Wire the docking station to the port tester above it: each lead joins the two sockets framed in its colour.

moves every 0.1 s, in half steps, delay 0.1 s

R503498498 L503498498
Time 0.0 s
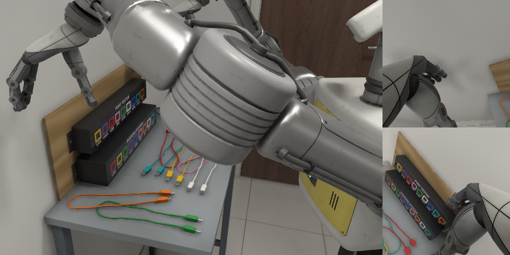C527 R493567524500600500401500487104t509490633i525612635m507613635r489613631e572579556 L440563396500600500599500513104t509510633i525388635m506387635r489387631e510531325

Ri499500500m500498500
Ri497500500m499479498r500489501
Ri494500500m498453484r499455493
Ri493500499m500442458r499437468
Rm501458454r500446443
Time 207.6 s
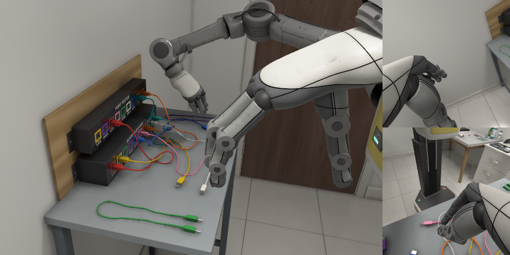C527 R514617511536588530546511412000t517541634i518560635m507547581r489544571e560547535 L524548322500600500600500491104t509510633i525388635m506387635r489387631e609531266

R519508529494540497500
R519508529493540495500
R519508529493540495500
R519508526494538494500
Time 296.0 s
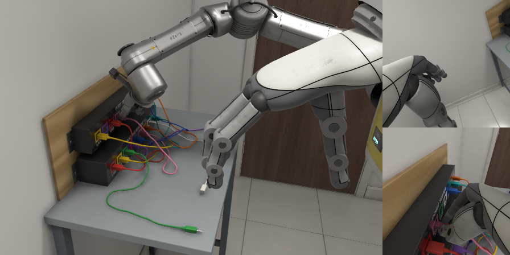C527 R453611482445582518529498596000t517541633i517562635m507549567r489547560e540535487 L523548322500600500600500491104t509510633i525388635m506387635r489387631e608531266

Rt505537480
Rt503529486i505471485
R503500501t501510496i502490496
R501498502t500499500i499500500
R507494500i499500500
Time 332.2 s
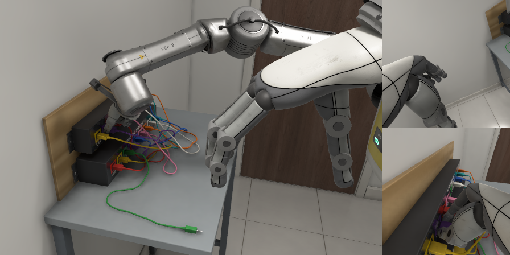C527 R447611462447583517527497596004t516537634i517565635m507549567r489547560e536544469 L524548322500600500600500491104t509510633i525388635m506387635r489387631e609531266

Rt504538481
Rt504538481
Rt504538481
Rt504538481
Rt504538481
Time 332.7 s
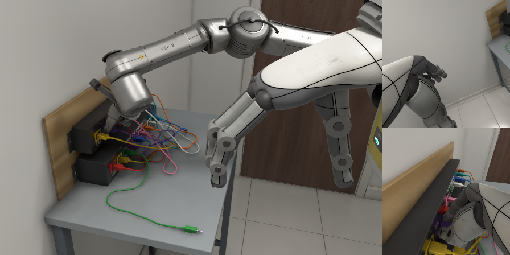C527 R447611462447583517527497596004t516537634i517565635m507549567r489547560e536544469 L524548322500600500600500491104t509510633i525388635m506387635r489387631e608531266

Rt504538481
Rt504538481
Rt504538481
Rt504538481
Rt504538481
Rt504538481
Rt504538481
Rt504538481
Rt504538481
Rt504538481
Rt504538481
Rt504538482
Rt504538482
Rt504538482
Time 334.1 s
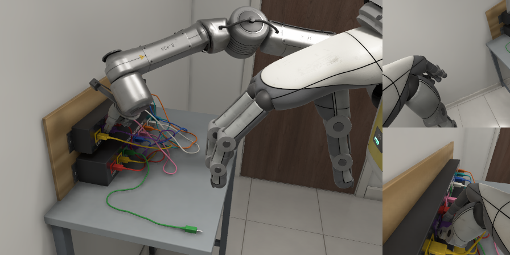C527 R447611462447583517527497596004t516537634i517565635m507549567r489547560e536544469 L524548322500600500600500491104t509510633i525388635m506387635r489387631e609531266

Rt504538482
Rt504538481
Rt504538481
Rt504538481
Rt504538481
Rt503538481
Rt503538482
Rt503538482
Rt503538482
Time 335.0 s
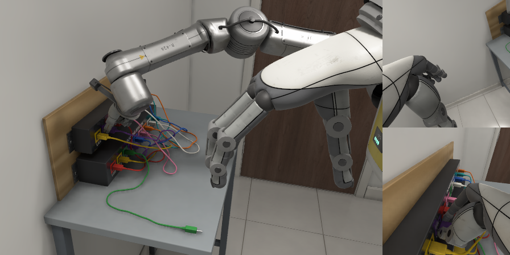C527 R447611462447583517527497596004t516537634i517565635m507549567r489547560e536544469 L524548322500600500600500491104t509510633i525388635m506387635r489387631e609531266

Rt503538481
Rt503538482
Rt503538482
Rt503538482
Rt503538482
Rt503538482
Rt503538482
Rt503538482
Rt503537482i509459476
Rt502533485i508462479
Rt501528489i506468484
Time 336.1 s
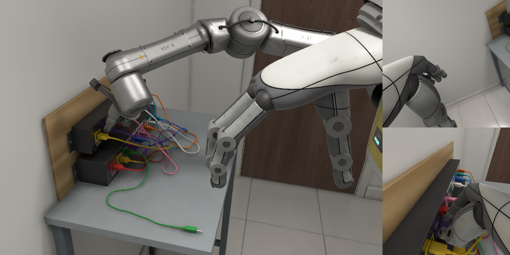C527 R446611462447583517527497596004t516536634i517565635m507549567r489547560e536544469 L524548322500600500600500491104t509510633i525388635m506387635r489387631e609531266

R496500505t500512496i502486495
Rt500501500i500501500
R498502504t500500499
Ri500501500
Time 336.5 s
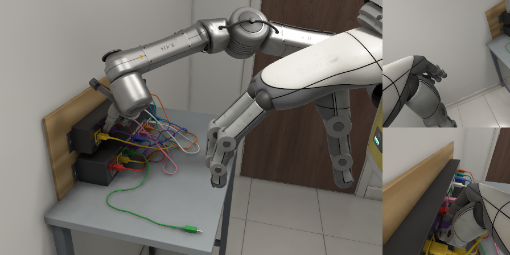C527 R446611462447583517527497596007t516534634i517566636m507549567r489547560e536544469 L524548322500600500600500491104t509510633i525388635m506387635r489387631e609531266

Rt500500499
Rt500499500i500501500
Rt499496500i499503499
Ri499504499
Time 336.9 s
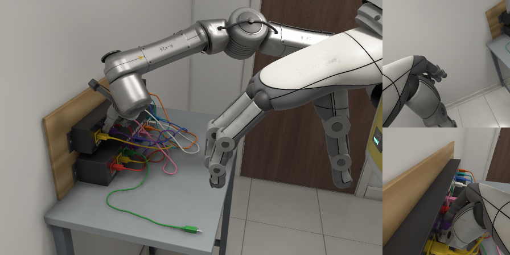C527 R446612462447583517527497596009t516533634i517568636m507549567r489547560e536544469 L524548322500600500600500491104t509510633i525388635m506387635r489387631e609531266

R512498500i500502500
R522500499498498501500
R529498497497496502500i500499500m500500501r500499501
R530498497
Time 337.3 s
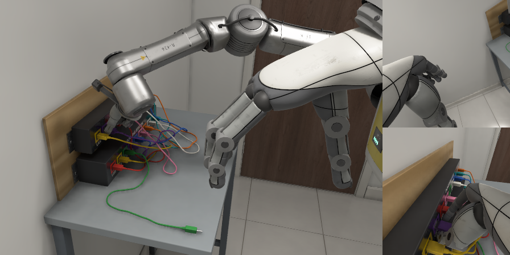C527 R448612462446583516526498596013t515531634i516571635m507549567r489547560e537543470 L524548322500600500600500491104t509510633i525388635m506387635r489387631e609531266

R529498495499498503500i500499500m500499503r500499503e506480506
R529502495499498503500t500501500m500498504r500498505
R521500497498498501500m500497505r500498507
Rt500501501m500499507r500499506
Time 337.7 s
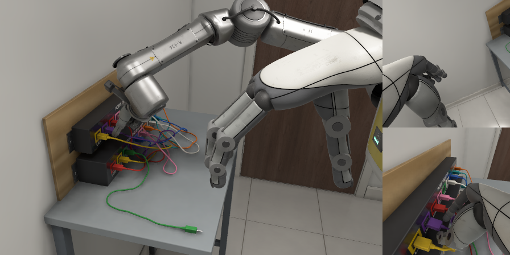C527 R454612460444582514524500597012t515531634i516570635m507547571r489545565e538537473 L524548322500600500600500491104t509510633i525388635m506387635r489387631e609531266

Rr500499505
Rt500499501i500499500m499501507r500500503
Rt500503500i500495500
Rt501506500r500500501
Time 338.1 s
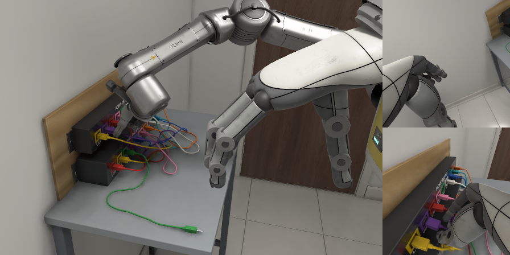C527 R454612460444582514524500597011t515531635i517570636m507546579r489544571e538537474 L524548322500600500600500491104t509510633i525388635m506387635r489387631e609531266

Ri500494500m500501501
Rt501505500i501495500
Rt501505500i501495500
Rt501505500i501494500
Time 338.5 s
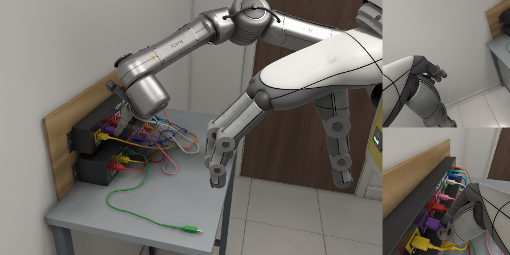C527 R454612460444582514524500597001t516537635i517563636m507547581r489543571e538537474 L524548322500600500600500491104t509510633i525388635m506387635r489387631e609531266

Rt501505500i501494500
Rt500501500i500494500
Rt501509498i501491497m500500499r500500499
Rt501515495i502485494m500500496r500500497
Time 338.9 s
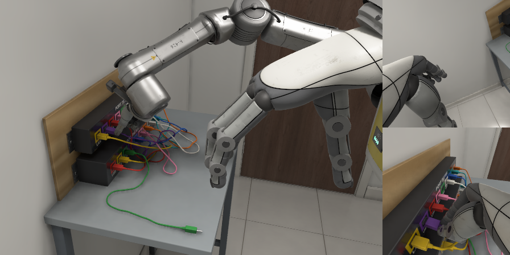C527 R454612460444582514524500597000t517540635i517558636m507547581r489543571e538537474 L524548322500600500600500491104t509510633i525388635m506387635r489387631e609531266

Rt501511497i501491497
Rt502513497i502491497m500500497r500500497
R498498504t502513497m500500497r500501497
R491498505t502513497
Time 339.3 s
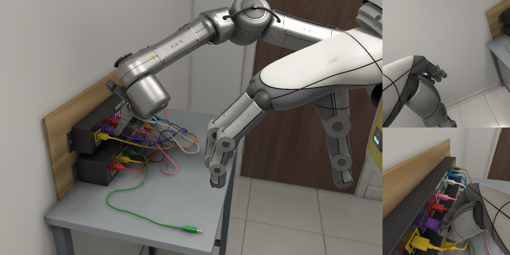C527 R454612460444582514524500597000t517540635i518554635m507547576r489543568e538537474 L524548322500600500600500491104t509510633i525388635m506387635r489387631e609531266

R485500506t502513496i501491497
R479500507t501513497
R475500509t502514496i502489496
R471502510t502515495i502488495
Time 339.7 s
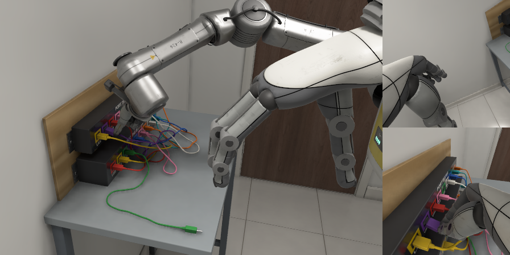C527 R453612460445582514524500597000t517543635i518554635m507547574r489544566e538538473 L525548322500600500600500491104t509510633i525388635m506387635r489387631e609531266

R472506511t502516495i502487495
Rt502518494i503484494m500500499
R496504509t502518494i503482493r500500499
R503496505t502518493i503481492m500500499
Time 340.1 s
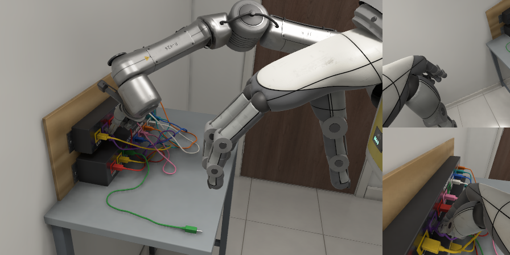C527 R449613461445582514524500597000t517545635i518556636m507547574r489544566e537540472 L523549322500600500600500491104t509510633i525388635m506387635r489387631e608531266

R505492504t502519493i503480492m500500499r500501498
R504494500t502521492m500500498
R510498497t501507498i499494498
R520500495t500501499i498500500m500500502r500499502
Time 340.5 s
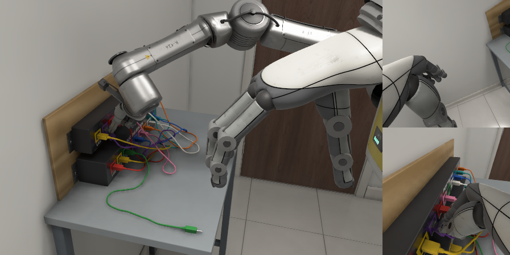C527 R449612461444582514524500597000t517545635i520555636m507547572r489545564e537540473 L524548322500600500600500491104t509510633i525388635m506387635r489387631e609531266

R521498500m500500505r500498505
Rt501510497i500492498m500500506
Rt502520493i503482493m500500501r500500501
R503498501t503522491i504479491m500500497r500501498
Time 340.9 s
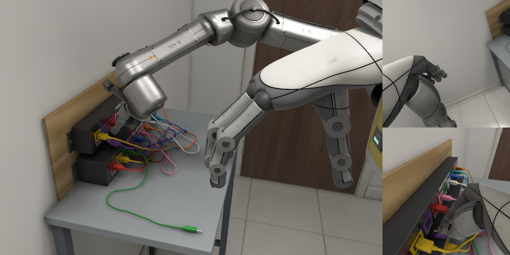C527 R452612461444582514524500597000t517544635i518556636m507547577r489543568e538538474 L524548322500600500600500491104t509510633i525388635m506387635r489387631e609531266

Rt502517494i503484494r500500497
Rt502508497i502493497m500500497r500500497
Rt501503498i501497499m500500497r500500497
Rt501502498i500498499m500500499r500501499
